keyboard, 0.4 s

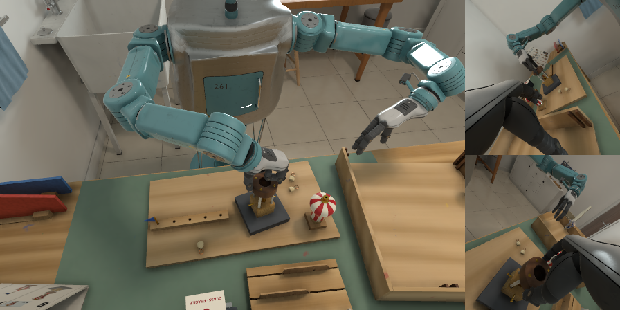R 73 527 366, -1 100 0, 96 1 28, 38, tips 17 9 125, 15 80 125, 7 45 63. L 363 535 496, -23 97 -12, 84 26 47, 96, tips 15 12 123, 21 -106 124, 4 -106 125. Base. Camera 668, -1 76 65, 100 1 0

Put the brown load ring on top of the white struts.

R> f2 x15 thumb -1 0 0
